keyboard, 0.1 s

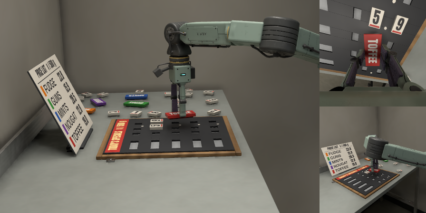R 52 411 1667, 0 100 0, -21 0 98, 41. Base. Camera 485, -1 23 97, 100 4 0

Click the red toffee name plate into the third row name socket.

> a2 s19 q8 x8
